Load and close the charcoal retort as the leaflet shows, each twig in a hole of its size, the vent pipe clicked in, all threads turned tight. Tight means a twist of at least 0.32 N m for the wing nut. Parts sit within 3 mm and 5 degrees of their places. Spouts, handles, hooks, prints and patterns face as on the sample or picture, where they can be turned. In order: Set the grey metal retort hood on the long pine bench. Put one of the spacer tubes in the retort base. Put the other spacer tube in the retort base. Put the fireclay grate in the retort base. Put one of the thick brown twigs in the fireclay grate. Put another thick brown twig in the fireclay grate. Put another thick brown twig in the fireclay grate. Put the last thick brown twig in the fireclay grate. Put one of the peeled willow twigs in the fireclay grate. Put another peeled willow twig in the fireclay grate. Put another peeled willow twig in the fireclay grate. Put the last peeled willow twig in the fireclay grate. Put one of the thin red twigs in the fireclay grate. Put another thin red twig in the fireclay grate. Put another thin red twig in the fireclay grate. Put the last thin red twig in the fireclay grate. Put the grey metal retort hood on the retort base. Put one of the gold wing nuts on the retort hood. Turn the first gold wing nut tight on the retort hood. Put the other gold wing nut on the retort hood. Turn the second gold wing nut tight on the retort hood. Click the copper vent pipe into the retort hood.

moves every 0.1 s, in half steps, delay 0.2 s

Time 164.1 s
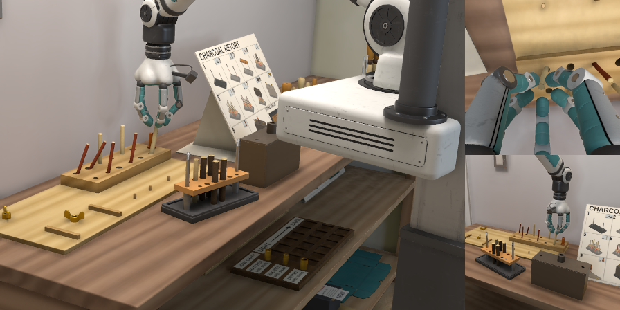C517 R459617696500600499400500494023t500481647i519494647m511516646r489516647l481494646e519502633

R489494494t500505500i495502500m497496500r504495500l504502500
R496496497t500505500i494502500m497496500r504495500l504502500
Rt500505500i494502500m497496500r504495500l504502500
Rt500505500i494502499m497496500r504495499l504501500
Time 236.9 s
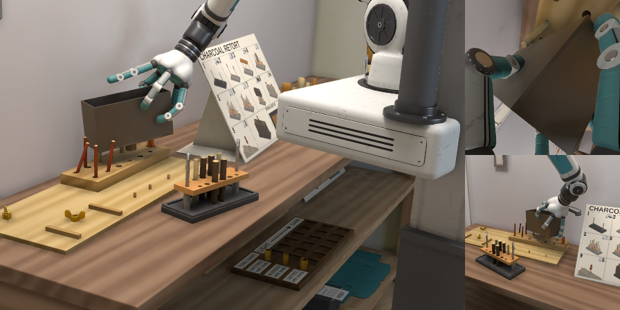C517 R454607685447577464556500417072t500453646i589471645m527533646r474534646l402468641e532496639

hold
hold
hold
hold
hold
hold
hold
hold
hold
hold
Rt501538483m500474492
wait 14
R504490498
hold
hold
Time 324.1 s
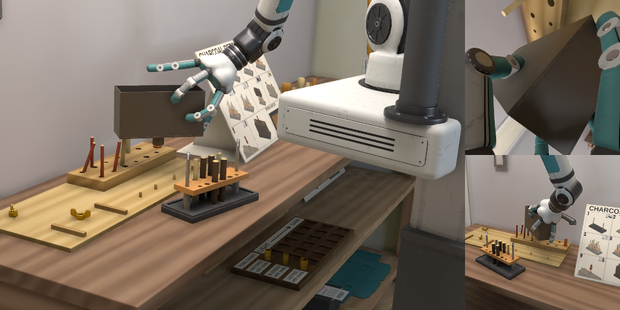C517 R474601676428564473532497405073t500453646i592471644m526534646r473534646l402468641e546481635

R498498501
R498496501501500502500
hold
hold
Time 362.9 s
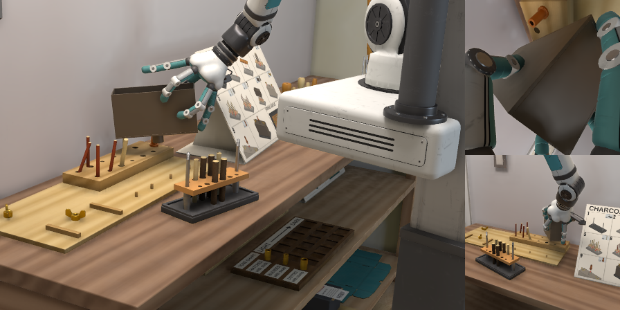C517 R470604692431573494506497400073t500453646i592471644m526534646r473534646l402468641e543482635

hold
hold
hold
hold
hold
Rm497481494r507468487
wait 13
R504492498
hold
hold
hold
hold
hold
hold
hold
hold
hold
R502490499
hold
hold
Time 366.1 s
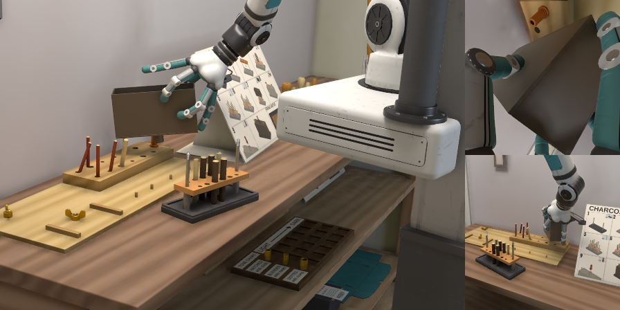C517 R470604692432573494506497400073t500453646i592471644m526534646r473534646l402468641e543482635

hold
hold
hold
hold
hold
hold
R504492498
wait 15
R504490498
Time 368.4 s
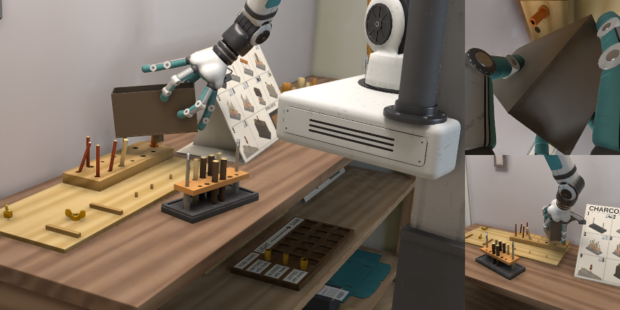C517 R470604692432573494506497400073t500453646i592471644m526534646r473534646l402468641e543482635

hold
hold
hold
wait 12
R502492499
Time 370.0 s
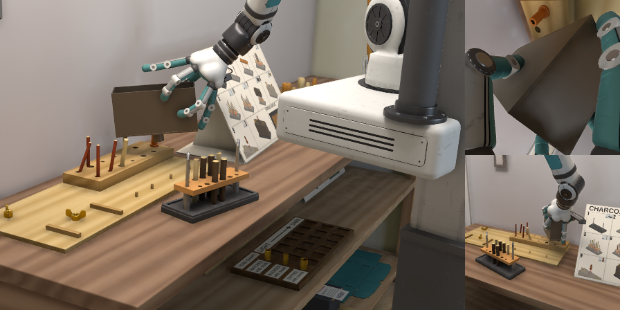C517 R470603692432573494506497400073t500453646i592471644m526534646r473534646l402468641e543482635

hold
hold
R504492498
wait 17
Rt499536485r508468486
hold
hold
hold
hold
hold
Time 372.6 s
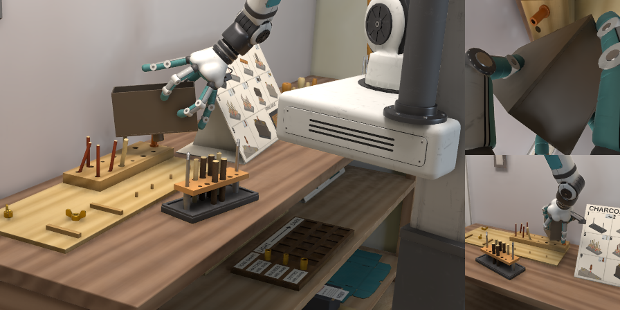C517 R470603692432573494506497400073t500453646i592471644m527534646r474534646l402468641e543482635

hold
hold
hold
hold
hold
hold
hold
R504490498
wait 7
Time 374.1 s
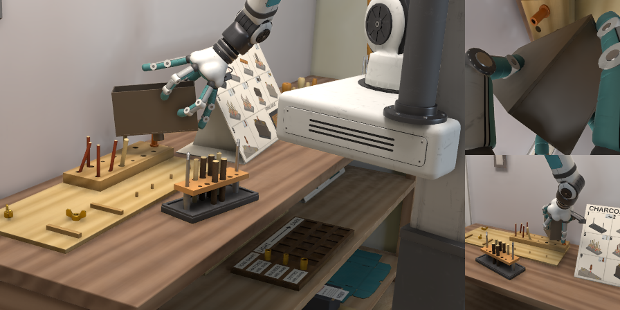C517 R470603692432573494506497400073t500453646i592471644m527534646r474534646l402468641e544482635

hold
R502492499
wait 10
R504492498
hold
hold
hold
hold
R502492499
hold
hold
R504492498
hold
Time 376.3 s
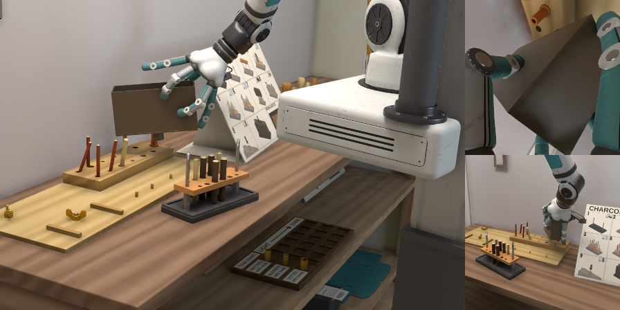C517 R470603692432573494506497400073t500453646i592471644m527534646r474534646l402468641e544481635

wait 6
R504490498
hold
hold
hold
hold
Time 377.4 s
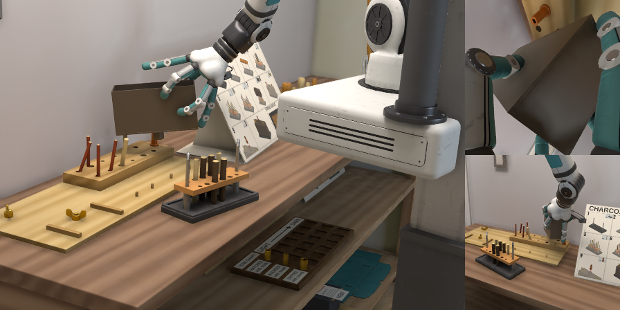C517 R470602692432573494506497400073t500453646i592471644m527534646r474534646l402468641e544481634

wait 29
R502492499
hold
hold
R503492496
hold
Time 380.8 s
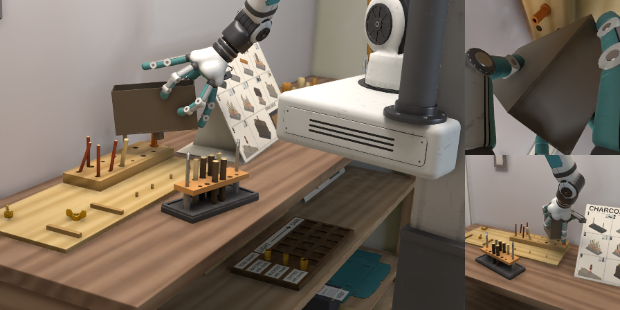C517 R470602692432573494506497400073t500453646i592471644m527534646r474534646l402468641e544481634

hold
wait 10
R502490499
hold
hold
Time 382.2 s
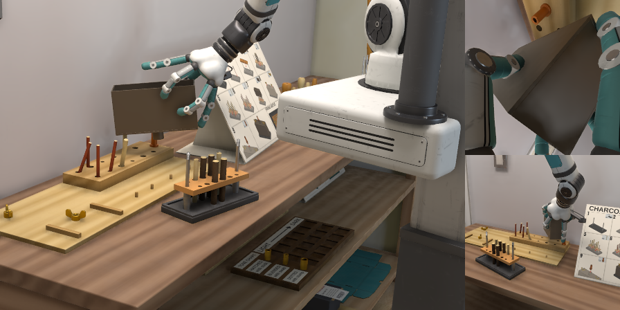C517 R470602692432573494506497400073t500453646i592471644m527534646r474534646l402468641e544481634

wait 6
R504492498
hold
hold
hold
hold
Rm496482494
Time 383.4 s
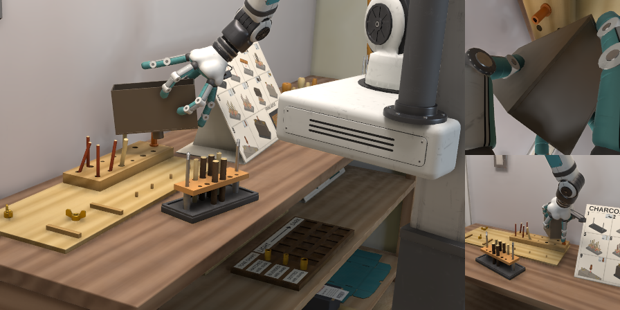C517 R470602692432573494506497400073t500453646i592471644m526534646r474534646l402468641e544481634

hold
hold
hold
hold
R504492498
hold
hold
hold
hold
hold
hold
R502492499
hold
hold
R504492498
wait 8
R504490498
hold
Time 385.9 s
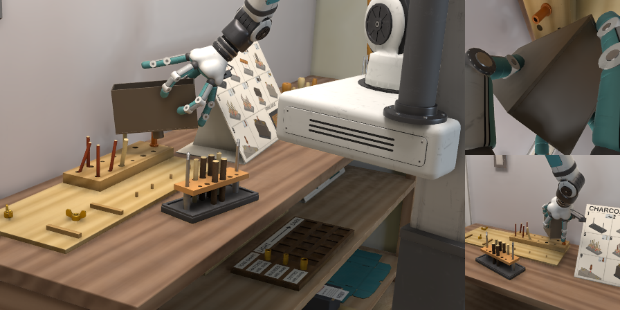C517 R470601692432573494506497400073t500453646i592471644m526534646r474534646l402468641e544481634

hold
hold
hold
hold
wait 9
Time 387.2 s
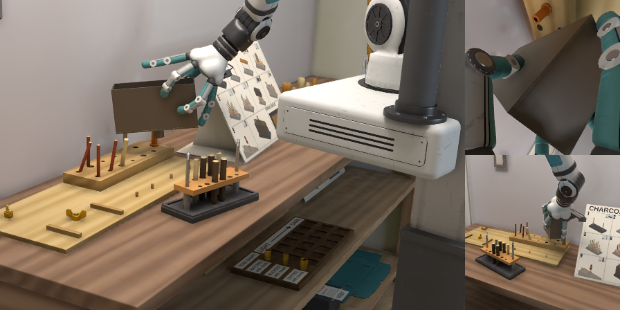C517 R470601692432573494506497400073t500453646i592471644m526534646r474534646l402468641e544480634

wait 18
R502492499
hold
hold
hold
hold
R504492498
hold
hold
hold
hold
hold
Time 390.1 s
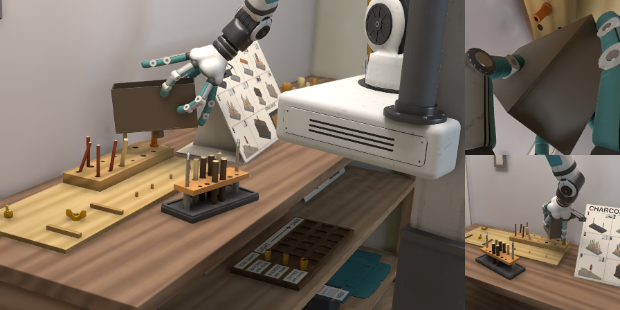C517 R470601692432573494506497400073t500453646i592471644m526534646r474534646l402468641e544480634

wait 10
R504490498
hold
hold
hold
hold
hold
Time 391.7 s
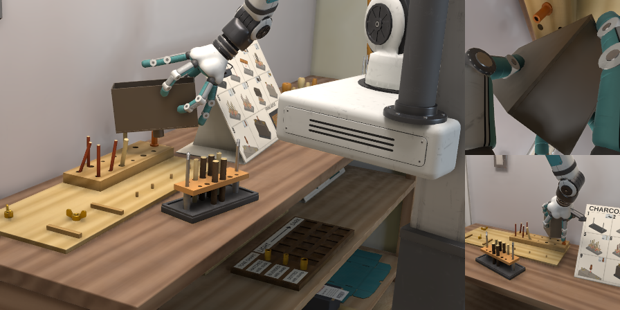C517 R470601692432573494506497400073t500453646i592471644m526534646r474534646l402468641e544480634

hold
hold
hold
hold
R502492499
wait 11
R504492498
hold
hold
hold
hold
hold
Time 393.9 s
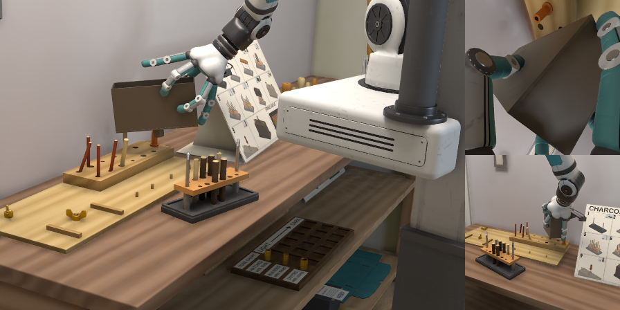C517 R470601692432573494506497400073t500453646i592471644m526534646r474534646l402468641e544480634

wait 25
R502490499
hold
hold
hold
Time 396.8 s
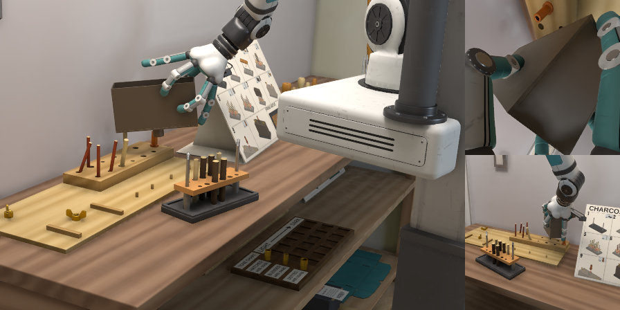C517 R470600692432573494506497400073t500453646i592471644m526534646r474534646l402468641e544480633

hold
hold
hold
R504492498
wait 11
R504492498
hold
hold
hold
hold
hold
R502490499
hold
hold
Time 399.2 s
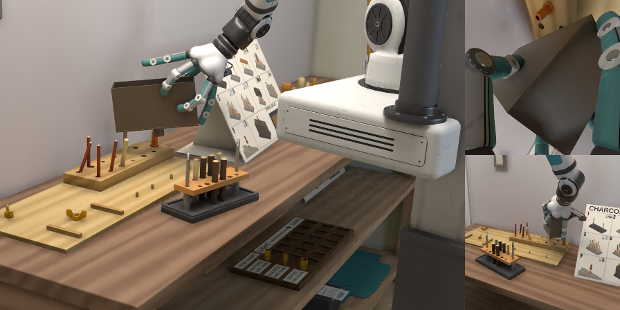C517 R470600692432573494506497400073t500453646i592471644m526534646r474534646l402468641e544480633

hold
hold
hold
hold
hold
hold
R504492498
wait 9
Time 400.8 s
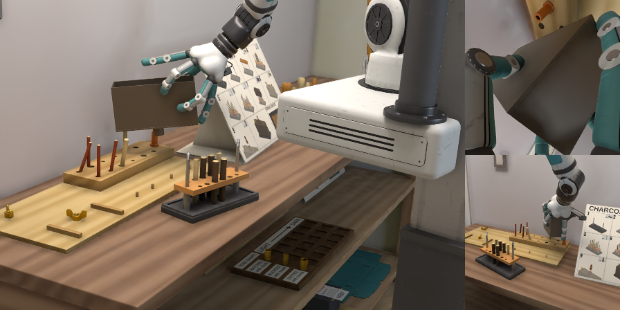C517 R470600692432573494506497400073t500453646i592471644m526534646r474534646l402468641e544480633

hold
hold
hold
R504490498
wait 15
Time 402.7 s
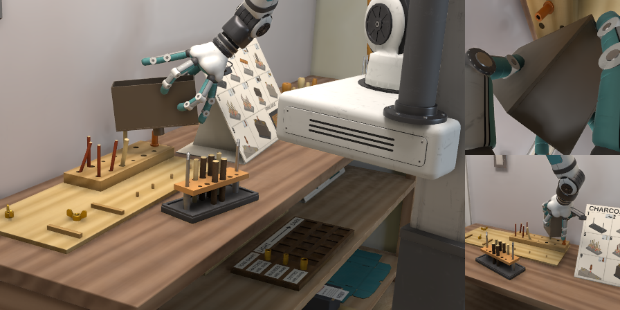C517 R470599692432573494506497400073t500453646i592471644m526534646r474534646l402468641e544479633

hold
hold
hold
hold
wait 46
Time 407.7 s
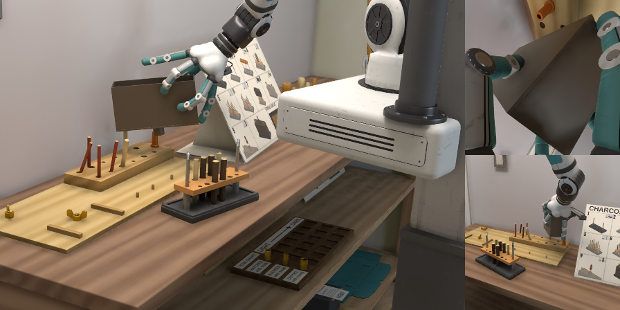C517 R470599692432573494506497400073t500453646i592471644m526534646r474534646l402468641e544479633

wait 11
R502492499
hold
hold
R504492498
hold
hold
hold
hold
hold
hold
R502490499
hold
hold
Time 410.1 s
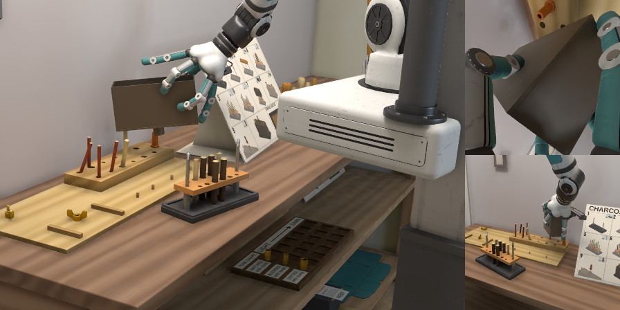C517 R470599692432573494506497400073t500453646i592471644m526534646r474534646l402468641e544479633

hold
hold
hold
hold
hold
hold
R504492498
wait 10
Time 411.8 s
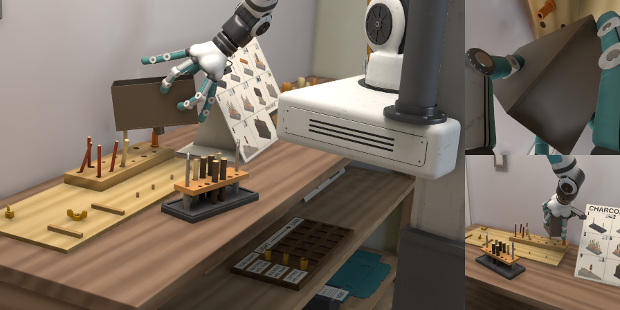C517 R470599692432573494506497400073t500453646i592471644m526534646r474534646l402468641e544479633

hold
hold
hold
hold
R504490498
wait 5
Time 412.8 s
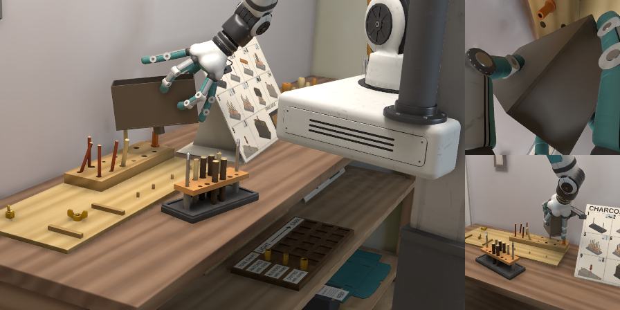C517 R470599692432573494506497400073t500453646i592471644m526534646r474534646l402468641e544479633

hold
hold
hold
R502492499
hold
Rm497481494
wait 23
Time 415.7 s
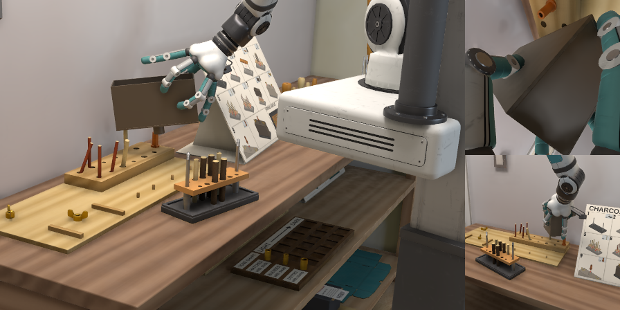C517 R470599692432573494506497400073t500453646i592471644m526534646r474534646l402468641e544479633

hold
hold
R504490498
hold
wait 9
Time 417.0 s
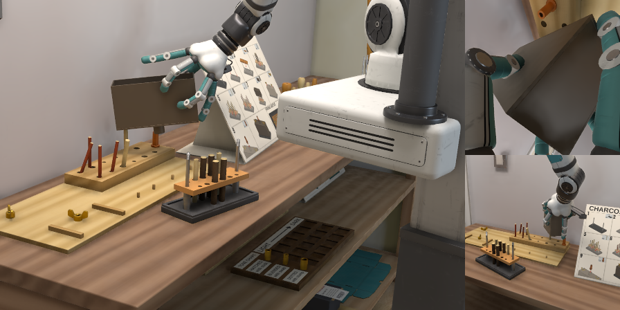C517 R470598692432573494506497400073t500453646i592471644m526534646r474534646l402468641e544479633

hold
hold
R502492499
hold
hold
R504492498
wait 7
R502490499
hold
hold
hold
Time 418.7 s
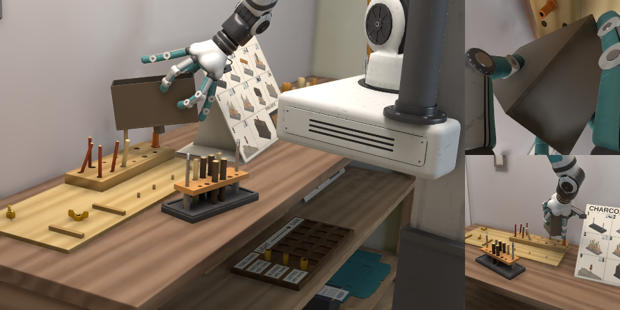C517 R470598692432573494506497400073t500453646i592471644m526533646r474534646l402468641e544479632

hold
hold
hold
R504492498
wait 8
R503492496
hold
R502490499
hold
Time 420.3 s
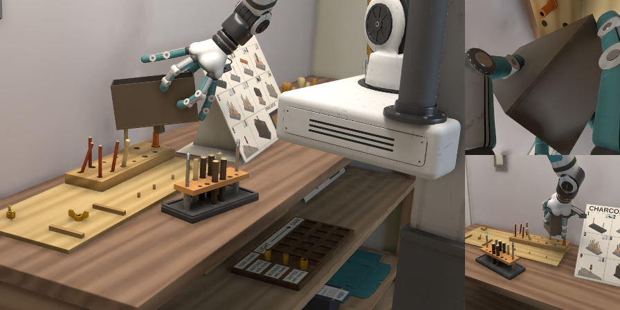C517 R470598692432573494506497400073t500453646i592471644m526533646r474534646l402468641e544479632

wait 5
R504492498m497482495
hold
hold
hold
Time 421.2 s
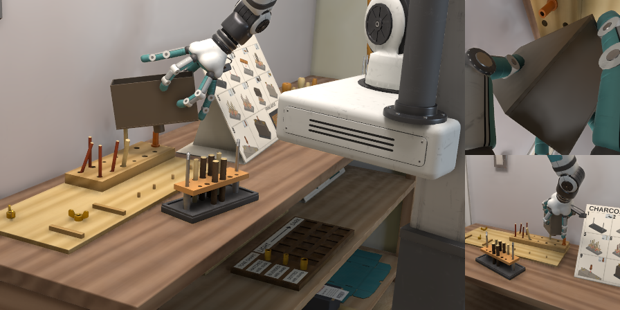C517 R470598692432573494506497400073t500453646i592471644m526534646r474534646l402468641e544478632

hold
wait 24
R504490498
hold
hold
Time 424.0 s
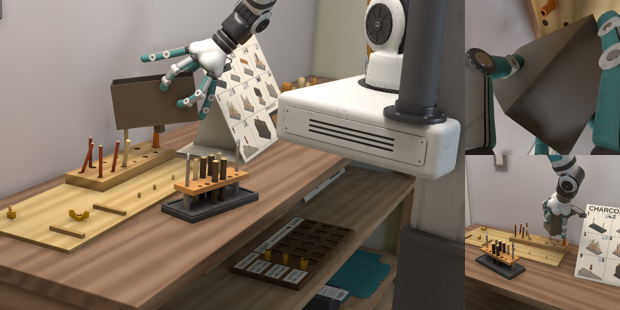C517 R470598692432573494506497400073t500453646i592471644m526534646r474534646l402468641e544478632

R502492499
hold
hold
hold
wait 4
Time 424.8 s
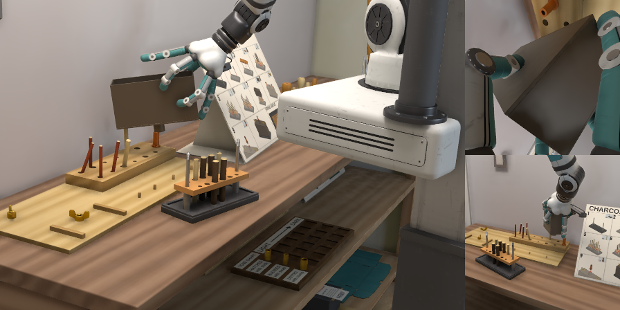C517 R470597692432573494506497400073t500453646i592471644m526534646r474534646l402468641e544478632

hold
hold
hold
R503490496
hold
hold
R502492499
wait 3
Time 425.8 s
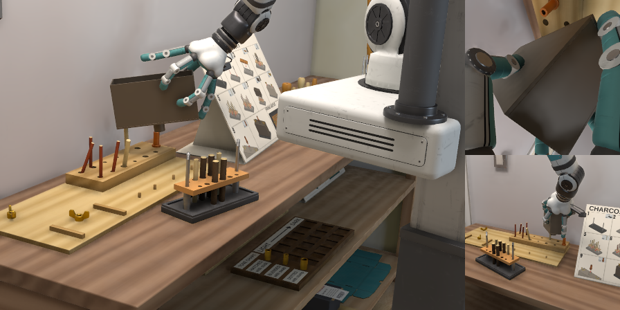C517 R469597692432573494506497400073t500453646i592471644m526534646r474534646l402468641e544478632

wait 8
R502490499
hold
hold
R504492498
hold
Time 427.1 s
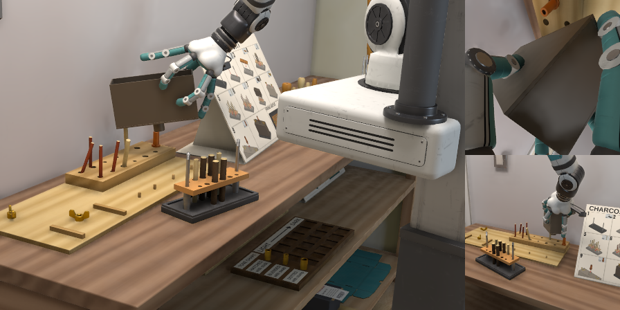C517 R469597692432573494506497400073t500453646i592471644m526533646r474534646l402468641e544478632

hold
hold
hold
hold
hold
hold
hold
R502490499
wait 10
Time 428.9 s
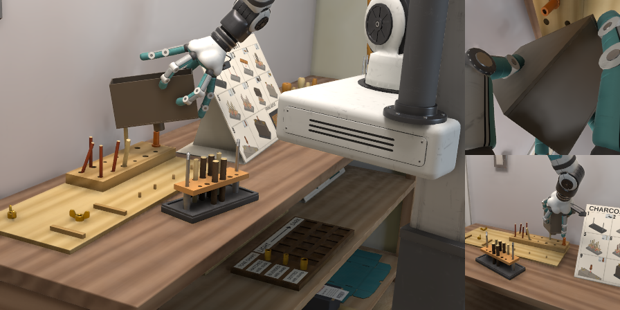C517 R469596692432573494506497400073t500453646i592471644m526533646r474534646l402468641e544478631

hold
R503490496
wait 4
R502492499
hold
hold
hold
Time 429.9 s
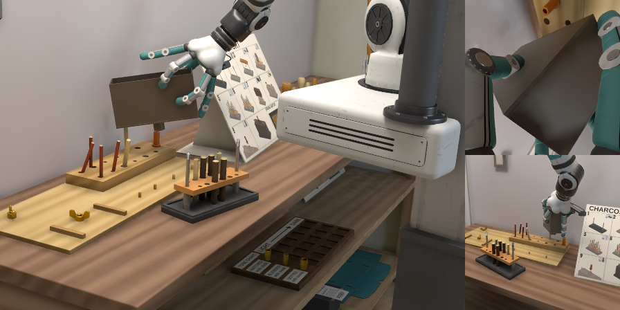C517 R469596692432573494506497400073t500453646i592471644m526533646r474534646l402468641e544477631

hold
hold
hold
hold
hold
hold
hold
hold
hold
hold
hold
Rt500537485m497483496
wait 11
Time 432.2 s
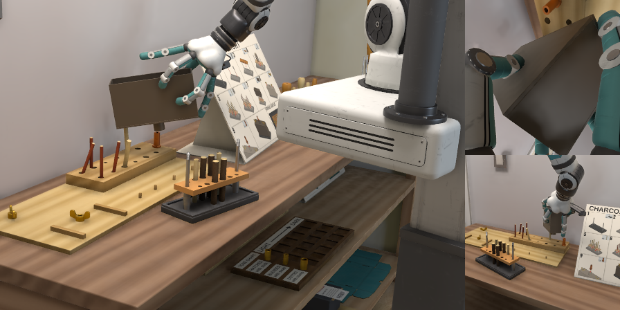C517 R469596692432573494506497400073t500453646i592471644m526534646r474534646l402468641e544477631

hold
hold
hold
hold
R502490499
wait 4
R504492498
hold
hold
